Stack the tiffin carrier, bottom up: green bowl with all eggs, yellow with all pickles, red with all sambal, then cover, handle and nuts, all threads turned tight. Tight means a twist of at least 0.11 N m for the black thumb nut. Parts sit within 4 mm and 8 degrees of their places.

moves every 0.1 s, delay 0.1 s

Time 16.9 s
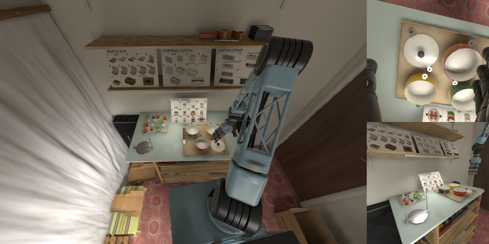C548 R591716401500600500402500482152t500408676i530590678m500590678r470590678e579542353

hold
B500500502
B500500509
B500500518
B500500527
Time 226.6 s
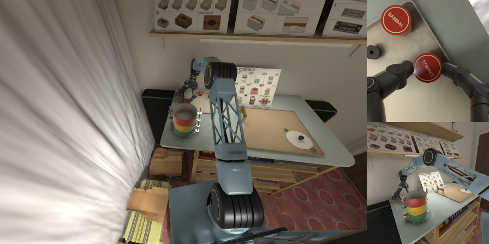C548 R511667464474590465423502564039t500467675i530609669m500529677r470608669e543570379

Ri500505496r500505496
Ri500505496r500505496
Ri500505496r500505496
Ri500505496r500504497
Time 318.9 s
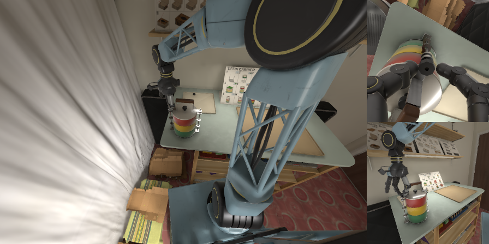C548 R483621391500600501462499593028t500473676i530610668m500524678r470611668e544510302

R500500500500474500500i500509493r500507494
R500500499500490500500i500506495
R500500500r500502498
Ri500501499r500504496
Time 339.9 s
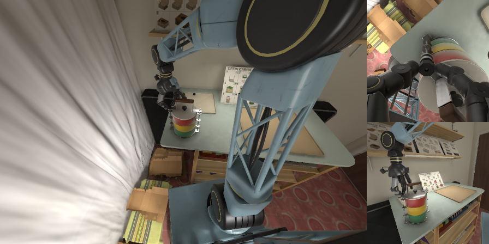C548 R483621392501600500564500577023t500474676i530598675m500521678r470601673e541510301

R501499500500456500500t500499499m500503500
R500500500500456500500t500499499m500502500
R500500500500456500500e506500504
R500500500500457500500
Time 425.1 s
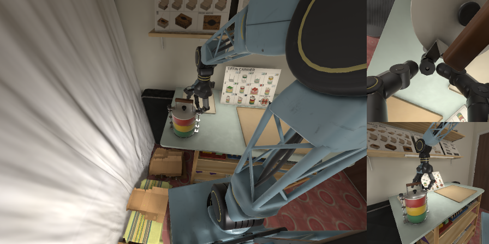C548 R527621385500600500456500590027t500473675i530609669m500524678r470609669e546506281

R500500500500482500500i500511491r500511491
Ri500508493r500509493
R500500500i500505496
Rr500503498
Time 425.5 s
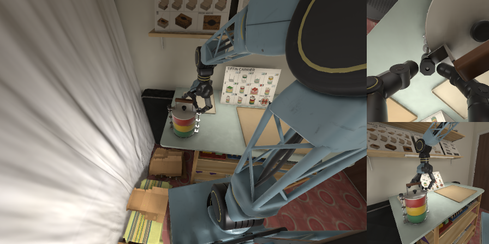C548 R527621385500600500436500577028t500473675i530622659m500524678r470623658e546506281

R501500500500502500500t500502500i500502499m500498500r500501499
R500501500500506500500t500504500m500496500
R500501501500516500500
R500500501500529500500t500504500m500496500
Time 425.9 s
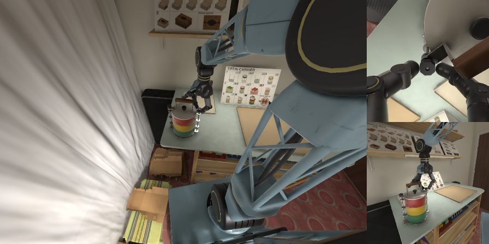C548 R527621385500600500441500581024t500475675i530624658m500522678r470623659e546506281

R500500500500539500500t500500501m500499500
R499500500500543500500t500503499i500499500m500495498r500500499
R499500500500543500500t500506498i500495504m500491497r500496503
R500500500500543500500t500507497i500492506m500490496r500493506
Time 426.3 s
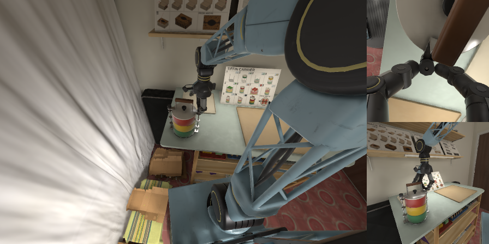C548 R527621385500600500493500600022t500475676i530621660m500520678r470620661e546506281

R500500500500543500500t500509497i500493505m500490497r500493505
R499500500500543500500i500495503r500495504
R499499500500543500500i500499501r500496503
R500499501500543500500i500501499r500494504
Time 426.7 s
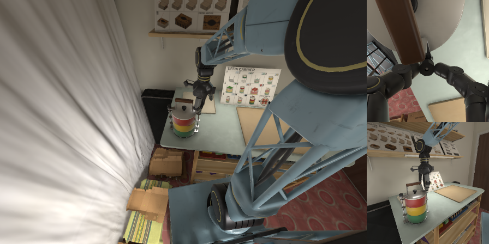C548 R528622385500600500552500585020t500476676i530606671m500519677r470611668e546506281

R500500501500543500500r500497502
R500500501500532500500
R500499501501516500500t500508498i500503498r500499501
hold
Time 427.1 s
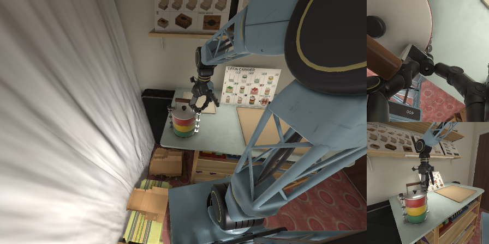C548 R528622385500600499588500548020t500476676i530603673m500519677r470608670e546506281

hold
R500500502500498500500i500505497r500501500
R500500502500495500500t500504499i500502499m500495499
R500499502500489500500t500500499i500499501m500501500
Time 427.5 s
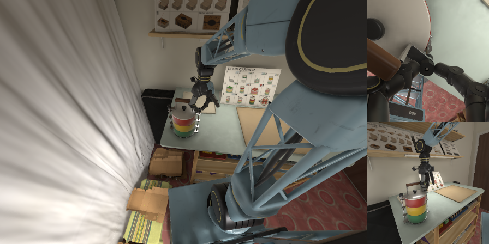C548 R528621385500600500588500547020t500476676i530606672m500519678r470607671e546506281

R500499502500477500500t500499500
R500500501500465500500m500501500
R500500500500459500500t500499500m500501500
R500500500500458500500t500499500i500504497m500503500r500502498
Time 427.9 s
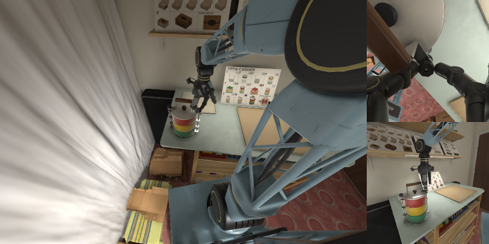C548 R528621385500600500559500581024t500474676i530602674m500521678r470607671e546506281

R500500500500458500500t500498500m500503500
R500500500500458500500r500503498
R500500500500458500500
R500500500500458500500t500501500i500512493m500501500r500510493
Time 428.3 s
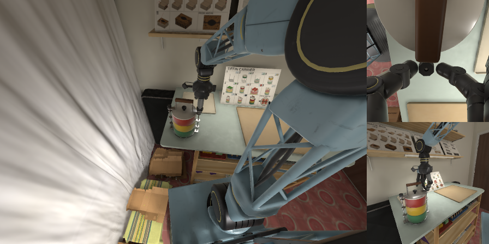C548 R527621385500600500509500600028t500472676i530600675m500523678r470605672e546506281

R500500500499458500500i500518488m500501500r500514490
R500500500499458500500i500515490
R500500500500460500500i500515488m500501500r500508494
R500500500500472500500r500505496
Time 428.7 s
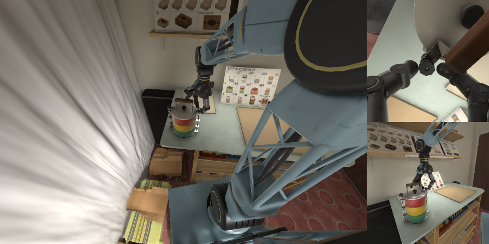C548 R527621385500600500445500583028t500473676i530617664m500524678r470617664e546506281

R500499499500488500500i500507494r500505496
R500500500i500504496r500505495
Rr500505495
Rt500502500m500499500
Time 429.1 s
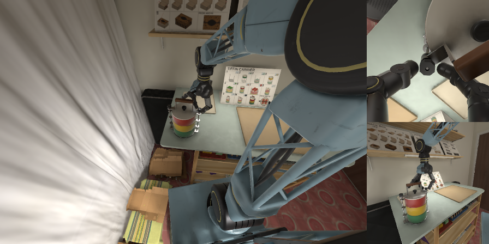C548 R527621385500600500436500577028t500473676i530623658m500525678r470620661e546506281

R499500500500504500500t500505500i500501499m500496500
R499500500500509500500t500506500
R500500500500520500500t500502500m500496500
R500500500500533500500t500502499m500498499
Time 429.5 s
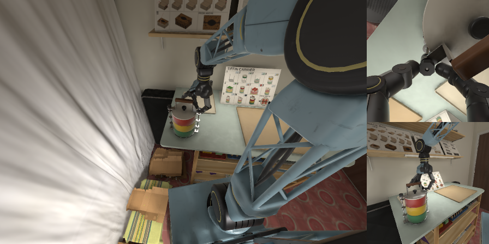C548 R527621385500600500448500585022t500476677i530624657m500521678r470619662e546506281

R499500500500540500500t500505498i500496503m500494498r500503498
R499500500501542500500t500508497i500493506m500491497r500498501
R499500501501542500500i500492506m500491497r500494505
R499500500500542500500t500509497i500492506m500491497r500492506
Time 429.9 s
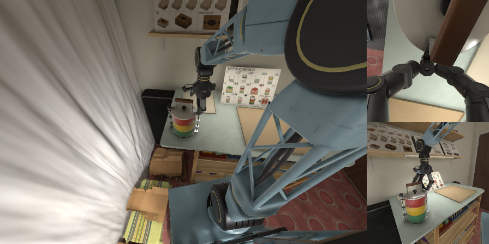C548 R527622385500600500497500600020t500476676i530620661m500519677r470619662e546506281

R500500501500542501500t500509497i500492506r500492506
R500499501500542500500i500492505r500493505
R500499501500541500500i500492505m500491497
R499500501500541500500i500492505r500501499
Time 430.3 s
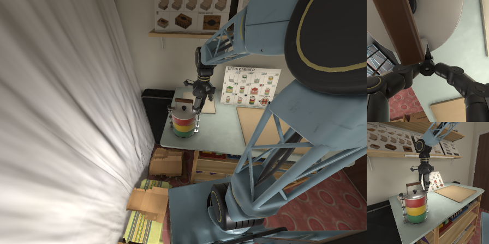C548 R527621385500600500554500584020t500477676i530610668m500520677r470607671e546506281

R500499501501542500500i500493504
R500499501501532500500i500493504r500502499
R500499501500515500500i500493504
hold
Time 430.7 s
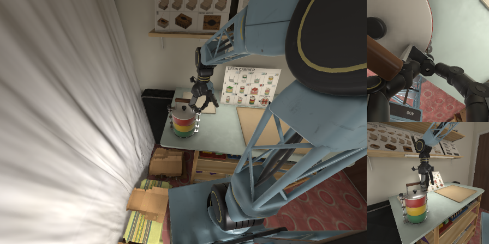C548 R527622385500600500588500548020t500477676i530602672m500520677r470604673e546506281

Ri500494503
hold
R501499501501497500500t500504499i500499500m500495499r500501500
R501499501501494500500t500499500i500503499m500499500r500499500
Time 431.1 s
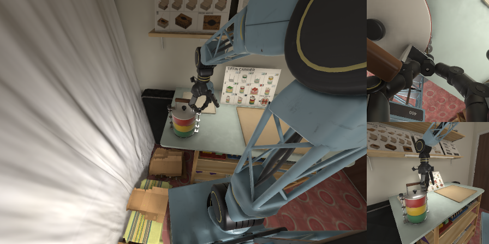C548 R527622385500600500588500547020t500477676i530595676m500520677r470606671e546506281

R501499501501483500500m500501500
R501500502500470500500t500499500r500499501
R501500501500461500500m500501500r500497502
R501500500500458500500t500499500m500502500r500498502
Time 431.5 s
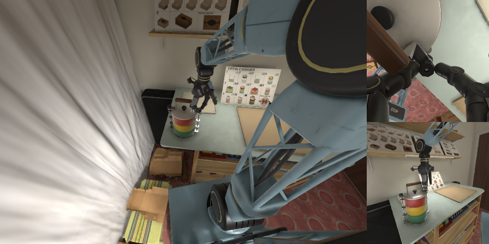C548 R527621385500600501564499577023t500474676i530599674m500521678r470605672e546506281

R501499500500457500500t500499499m500503500r500501500
R501500500500458500500t500499499m500502500
R500500500500458500500
R500500500500458500500
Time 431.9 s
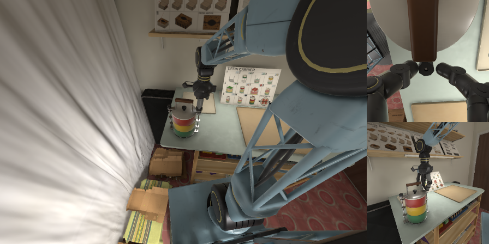C548 R528621385500600501516499599027t500473676i530599674m500523678r470605672e546506280

R500500500500458500500i500503498r500503498
R500500500500459500500i500514492m500501500r500512492
R500500500500459499500i500514491
R500500500500466499500
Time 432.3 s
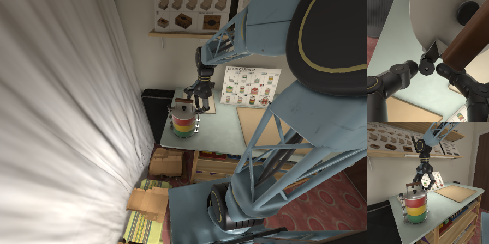C548 R527621385499600501457499590027t500473676i530607670m500523678r470609670e546506280

R500500500500481500500i500508494r500506495
Ri500509494m500501500r500505496
Ri500508494r500505496
Ri500507495r500506495
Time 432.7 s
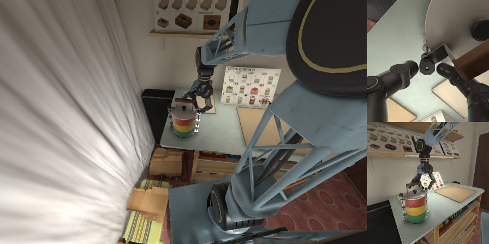C548 R527621385500600501436499577028t500473675i530619662m500524678r470614666e546506280

R499500499500503500500t500502500i500505496m500497500r500510491
R499500499499507500500t500504500m500496500
R499500499499515500500m500496500
R500500500499529500500t500504500m500496500r500507494
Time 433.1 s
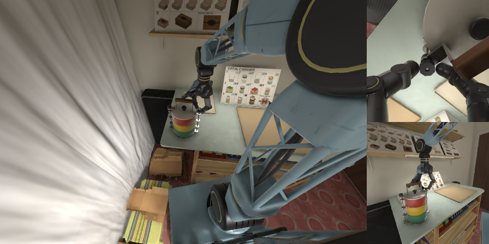C548 R527621385500600500442500581024t500475675i530625657m500522678r470618663e546506281

R501500500500539499500t500501500m500498500
R500500500500543499500t500503499i500498502m500494498r500503497
R500500500500543500500t500506498i500493506m500489496r500497503
R501500500500543500500i500491508r500492507
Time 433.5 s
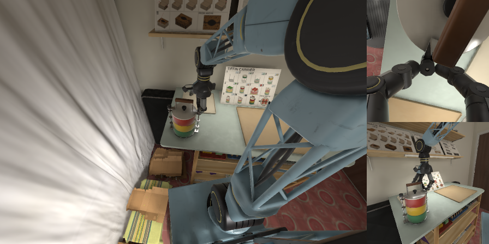C548 R527621385500600500493500600022t500476676i530624658m500521678r470621660e546506281

R500500500500543500500t500508498i500491507m500489496r500492506
R500500500501543500500i500492506r500492506
R500500500501543500500i500493505r500495504
R500500500500543500500i500497502r500498501
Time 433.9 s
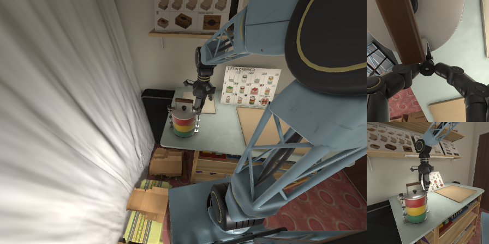C548 R527621385500600500559500581020t500476676i530609670m500520678r470609670e546506281

R500500500500543500500
R500500500500532500500
R500500500500516500500i500502499r500496502
R500500501r500495503
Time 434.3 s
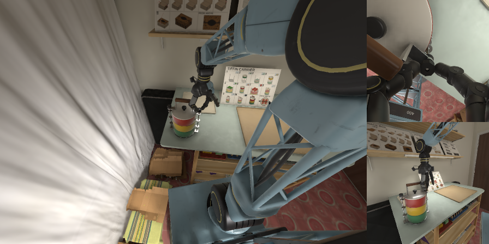C548 R527621385500600500589500546020t500477676i530606672m500520678r470607670e546506281

Rt500506498m500491497r500494503
Rm500490497r500495503
R501500500501497500500t500503499m500495499r500499500
R501500500501493500500t500501500i500499501m500499500r500503498
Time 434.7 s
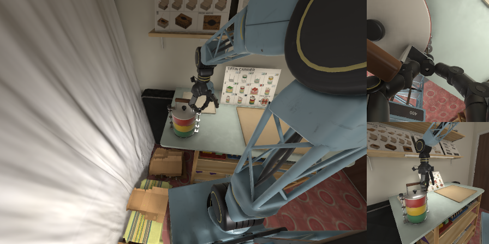C548 R527621385500600500589500547020t500476676i530608671m500520678r470601674e546506281

R501500500500482500500t500499500m500501500r500504498
R501500501500469500500
R501500501500461500500t500499500m500501500
R500500500500458500500t500499500m500502500
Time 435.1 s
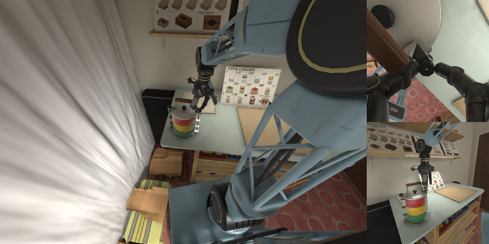C548 R528621385500600500569500572023t500474676i530605672m500520678r470605672e546506280

R500500500500458499500t500499500i500502499m500503500
R500500500500458499500t500499499
R500500499500458500500
R500500500500458500500i500506496r500505496
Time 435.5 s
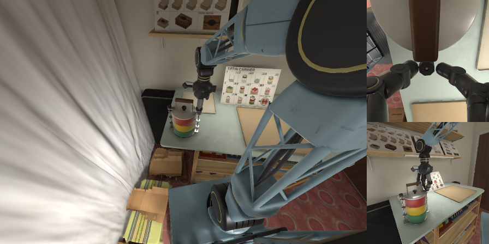C548 R528621385500600501515499599027t500473676i530606672m500523678r470605672e546506281

R500500500500458500500i500509494m500501500r500512492
R500500500500458500500r500513490
R500500500499459500500i500506495m500501500r500513490
R499500500500466500500i500505496r500506495
